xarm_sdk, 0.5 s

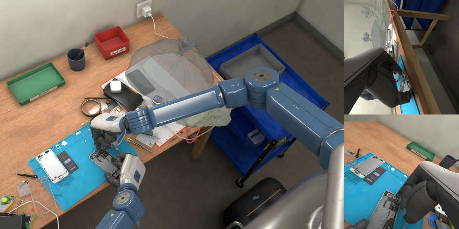R 747 135 34, -8 26 -96, 97 26 -1, 0, tips 29 62 114, 25 67 176, 9 62 106, -14 57 94, -31 55 85. L 639 126 19, 72 19 -66, -26 96 -1, 38, tips 19 -24 176, 21 -105 178, 9 -62 94, -14 -59 84, -30 -58 76. Camera 178 408 1323, 35 -40 -85, -59 -79 13
right.set_servo_cartesian([747.0, 135.3, 34.2, -179.6, -15.4, 105.0])
right.set_gripper_position(0)
right.move_thumb(29.4, 62.3, 114.4)
right.move_index(25.0, 66.6, 176.4)
right.move_middle(8.7, 61.9, 105.5)
right.move_ring(-14.0, 57.5, 93.9)
right.move_little(-31.3, 55.4, 84.7)
left.set_servo_cartesian([638.8, 126.2, 19.2, -179.5, 48.6, -164.3])
left.set_gripper_position(239)
left.move_thumb(19.5, -24.3, 176.1)
left.move_index(21.0, -105.4, 178.0)
left.move_middle(8.7, -62.4, 94.0)
left.move_ring(-14.1, -59.3, 83.9)
left.move_little(-30.4, -57.6, 76.0)

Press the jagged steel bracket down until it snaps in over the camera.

right.set_servo_cartesian([745.9, 136.2, 32.5, -179.8, -15.3, 104.9])
right.move_thumb(29.3, 62.5, 114.5)
right.move_index(24.9, 67.7, 176.7)
right.move_middle(8.7, 61.9, 105.4)
right.move_ring(-14.2, 57.0, 94.4)
right.move_little(-31.3, 55.4, 84.6)
left.set_servo_cartesian([638.6, 126.5, 16.8, -179.6, 48.4, -164.4])
left.set_gripper_position(147)
left.move_thumb(21.8, -30.1, 175.5)
left.move_index(22.0, -99.2, 177.4)
left.move_middle(8.7, -62.4, 93.8)
left.move_ring(-14.7, -59.1, 84.4)
left.move_little(-29.7, -57.6, 75.9)
